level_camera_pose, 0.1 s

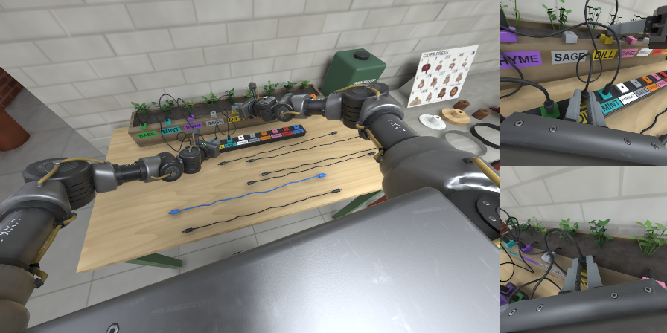R -68 496 675, -67 41 62, 68 0 73, 12. L -159 573 532, 27 42 87, 96 0 -29, 12. Base. Camera 631, 0 83 56, 100 0 0
R483624419433541562568500573012 L460643383527542587596500471012 B500500500

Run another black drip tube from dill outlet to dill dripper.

R483625419433542562568501573022 L460643383527542587596500471027
